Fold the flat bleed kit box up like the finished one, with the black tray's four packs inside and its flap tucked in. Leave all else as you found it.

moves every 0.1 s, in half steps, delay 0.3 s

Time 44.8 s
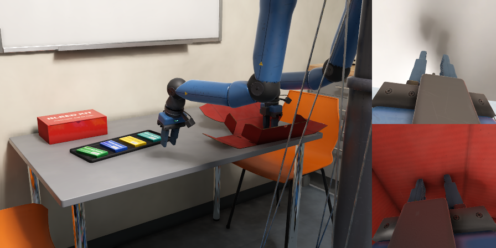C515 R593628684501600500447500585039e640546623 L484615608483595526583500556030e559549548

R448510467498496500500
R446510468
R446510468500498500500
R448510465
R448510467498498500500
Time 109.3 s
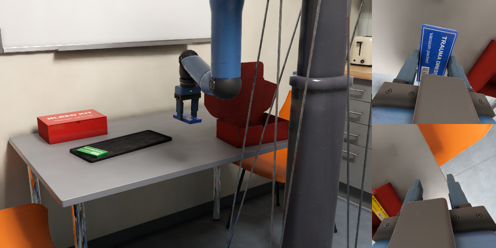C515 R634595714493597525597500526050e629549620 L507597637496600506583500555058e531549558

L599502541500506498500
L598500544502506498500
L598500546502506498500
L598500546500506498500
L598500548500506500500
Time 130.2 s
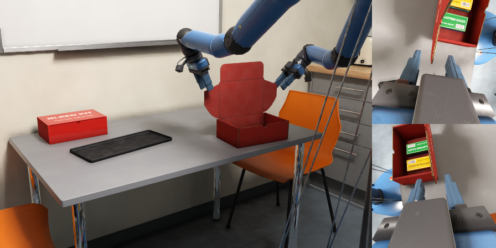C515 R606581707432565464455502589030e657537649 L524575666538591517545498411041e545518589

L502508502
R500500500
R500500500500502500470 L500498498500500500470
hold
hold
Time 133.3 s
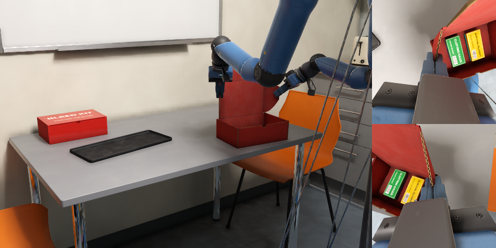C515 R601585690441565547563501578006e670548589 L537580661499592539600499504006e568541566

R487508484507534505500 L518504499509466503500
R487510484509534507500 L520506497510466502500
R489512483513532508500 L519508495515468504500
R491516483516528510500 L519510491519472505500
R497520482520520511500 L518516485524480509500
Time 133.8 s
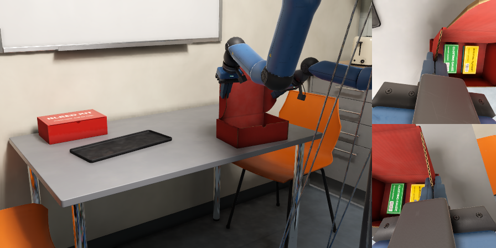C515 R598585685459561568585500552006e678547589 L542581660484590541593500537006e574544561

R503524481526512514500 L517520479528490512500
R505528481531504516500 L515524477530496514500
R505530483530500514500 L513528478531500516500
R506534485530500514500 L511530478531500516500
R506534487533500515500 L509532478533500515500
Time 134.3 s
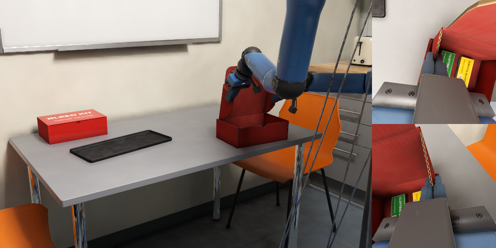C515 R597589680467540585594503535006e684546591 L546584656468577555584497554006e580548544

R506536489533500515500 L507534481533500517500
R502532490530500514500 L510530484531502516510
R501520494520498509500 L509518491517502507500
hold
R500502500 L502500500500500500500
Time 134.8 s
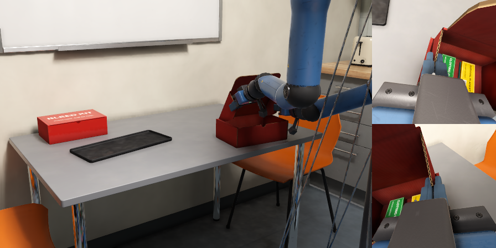C515 R600597676464508593593506536006e680548596 L549592650457550575585494553006e583549527

hold
hold
L503498493
L517480465500502500500
L527460437496504503504
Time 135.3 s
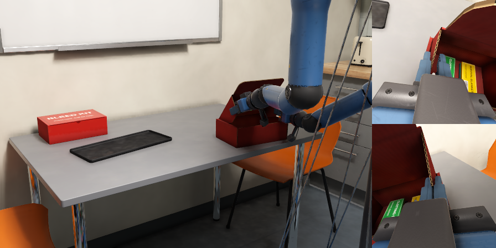C515 R599599675463501593593507537006e679548596 L550593650456546578585493552016e583549526

R500500500 L509454442487510506500
L484458464477518508506
L468464479473522510500
L467466483473522510500
L467466483473522510500
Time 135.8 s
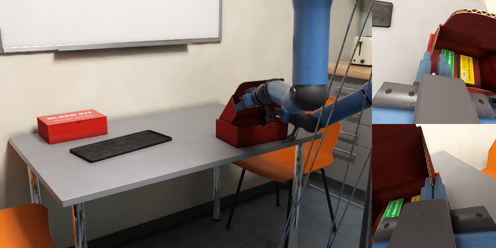C515 R599599675463502593593507537006e679548596 L553586638460550577588499547022e585548514

L467466485473524510504
L470466488476524512500
L471466494476526512505
L474466502477528510500
L479464511481528509506
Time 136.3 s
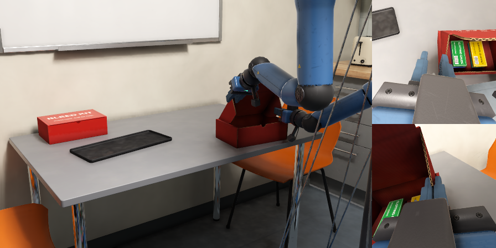C515 R599599675463501593593507537006e679548596 L544576633471566570595516525026e587548519

L485464521483530509500
L486466526483532509507
L488466528485532508500
L488464528485532508506
L490466530485532508500
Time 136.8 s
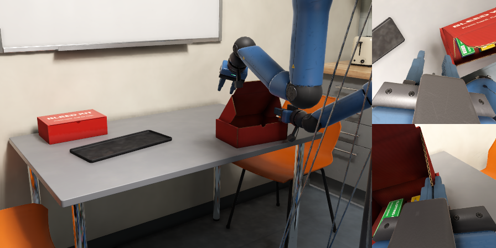C515 R599599675463501593593507537006e679548596 L538566636483576563596527494043e581549534

L493466531487532508507
L503470532487532508500
L518476536489534506508
L545486544491534505500
L568494550493534505508
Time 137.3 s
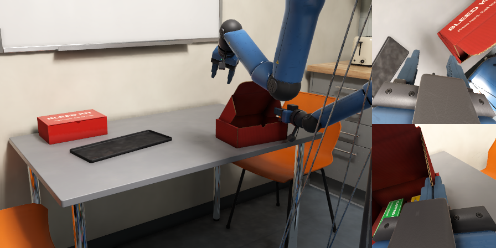C515 R599599675463501593593507537006e679548596 L536557644495583555587531461057e571546552

L583500554495534505500
L589504555497532505509
L589506555497532505500
L589506553497534505508
L589504553498534502500
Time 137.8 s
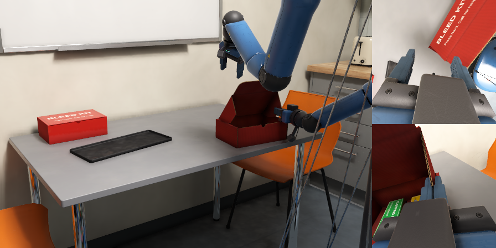C515 R599599675463501593593507537006e679548596 L552555657507587548567531433080e572542565

L585504550498530502500
L551502531498518502500
L518500509
hold
hold
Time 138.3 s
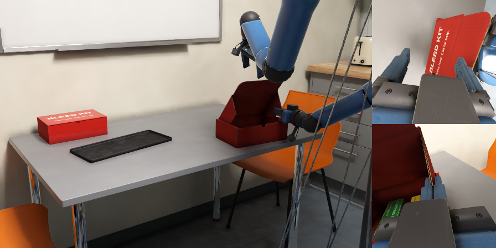C515 R599599675463501593593507537006e679548596 L576556672517589542543531415090e576537576

hold
L498500500
hold
L498498500
hold
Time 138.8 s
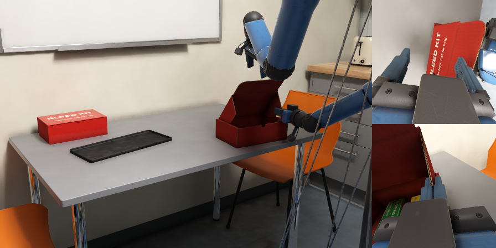C515 R599599675463501593593507537006e679548596 L576556672518589542543531415090e576537576

hold
hold
L505520483
L511542466496500499500
L515552465489500496500
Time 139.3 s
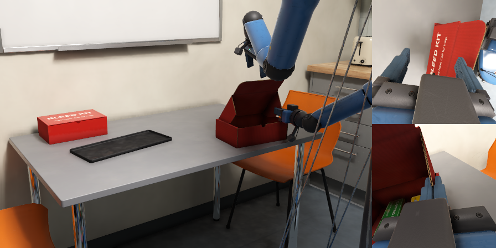C515 R599599675463502593593507537006e679548596 L576556672518589542543531415090e576537576

L514554474482500491500
L511564478478500489500
L508568485478500489500
L503566493478500489500
L500562502478500489496
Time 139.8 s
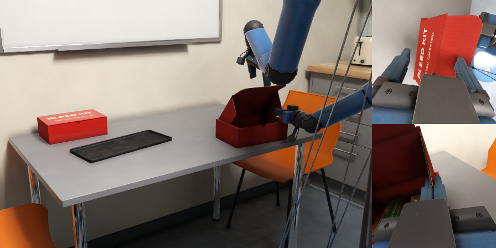C515 R600599675463502593593507537006e679548596 L579569664523592531544518412090e577540571

L495558509476500490500
L492552515476500488500
L491544522476500488500
L489534522480500491500
L492518513489500496500
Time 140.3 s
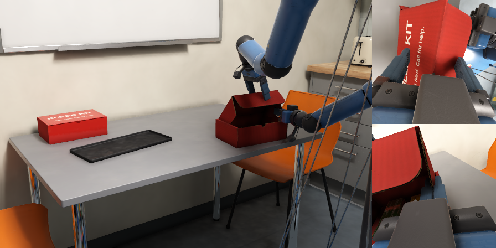C515 R599599675463502593593507537006e679548596 L579585665534594510545493411086e573534582

R500500500500500500510
hold
hold
hold
hold
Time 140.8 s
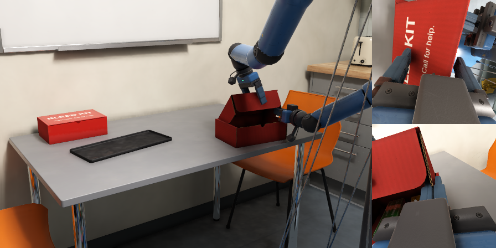C515 R599599675463502593593507537006e679548596 L577589668539592500544481412086e570526591

hold
R503500493
R517500467500504500500
R536498446500510500500
R553500462500518500500
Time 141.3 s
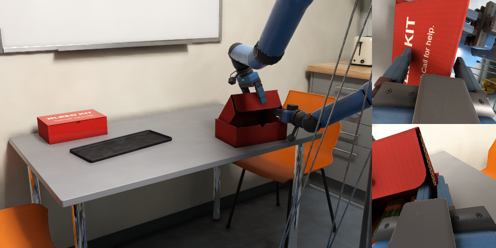C515 R600599675463502593593507537016e679548596 L577589668539592500544481412086e570526590

R563500490500528500500
R567500504500532500500
R561500505500530500500
R537500502500518500500
hold
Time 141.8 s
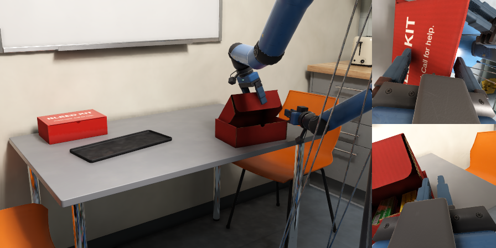C515 R614599668481502598598507519016e685546599 L577589668538592500544482412086e570526590

R502498502500502500500
hold
R498500500 L500504502502500502490
L500512500515500506490
L498522498526502512500
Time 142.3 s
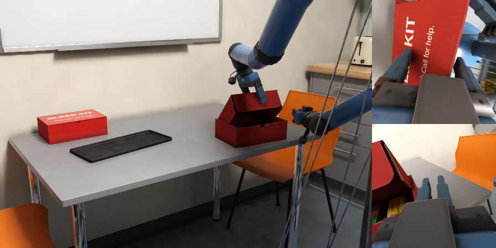C515 R619599668490502599599507510016e686546599 L577589668539592500544482412086e570526590

L500528490531502516500
L504530487533500515505
L506532485531500516500
R500500500 L508534485526500512512
L507530483
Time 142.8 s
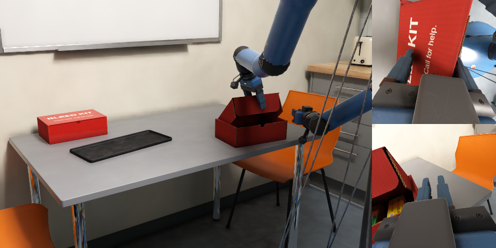C515 R619599668490502599599507510016e686546599 L577594667529594521544506410077e575537576

L509526480498500498516
L509522480483500493500
L509520480474500488500
L508520485470500486500
L504520489470500486500
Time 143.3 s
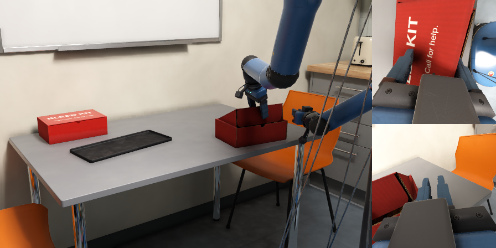C515 R619599668490502599599507510016e686546599 L579600663525593528544515411081e577542568

L503522493472500486500
L501522496476500490500
L502512498487500494500
L501510496493500497500
hold
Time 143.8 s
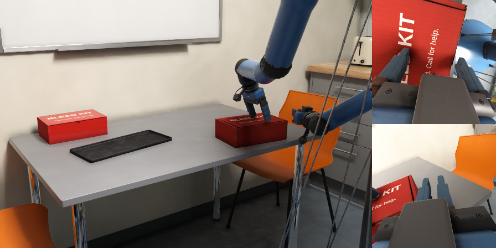C515 R619599668490502599599507510016e686546599 L580605661536593506544489411093e573534580

hold
hold
R520488501500506500526 L496466488
R544474499500510500540 L487424480
R554468496500512500540 L459416472
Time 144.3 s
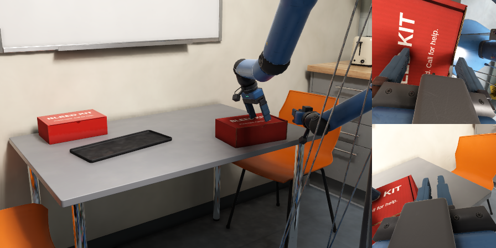C515 R619599668490502599599507510016e686546599 L580605661536593505544488411093e573534581

R554468494502512500540 L435434457
R552468494502512500540 L420446452
R546472497500512500540 L421454458
R528484498500508500534 L449472473
hold
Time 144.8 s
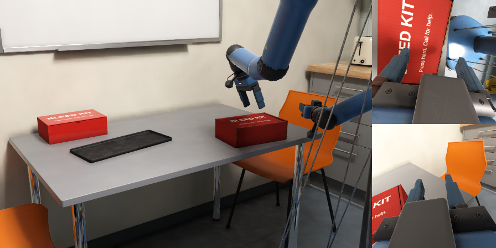C515 R632591667500502600600507500056e696543597 L568587652537593504544486411094e569538574

R502500502
hold
hold
hold
hold
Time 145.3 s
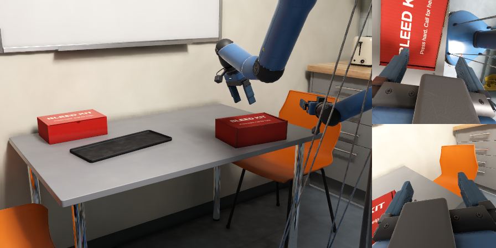C515 R636589667504502600600507496090e698542596 L561584649537593503544486411094e567538572

hold
R500498498
L502498500
R500498498
hold
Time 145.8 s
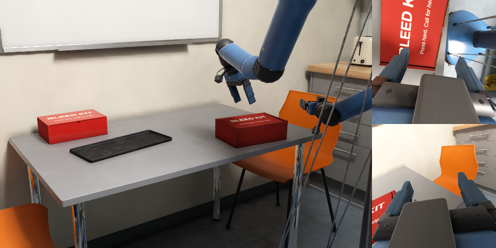C515 R636589667504502600600507496090e699542597 L561584649537593503544486411094e567538572

hold
hold
hold
hold
hold
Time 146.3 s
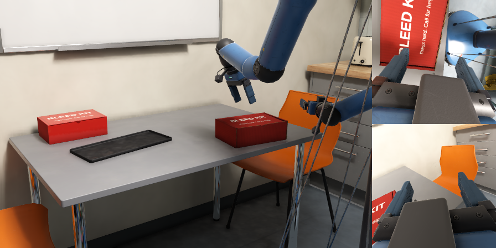C515 R636588667504502600600507496090e699542597 L561584648537593504544486411094e567538572

hold
hold
hold
hold
hold
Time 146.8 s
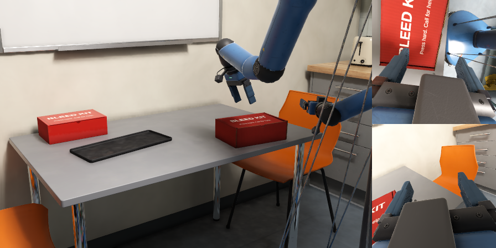C515 R636588667504502600600507496090e699542597 L561584648537593503544486411094e567538572

done
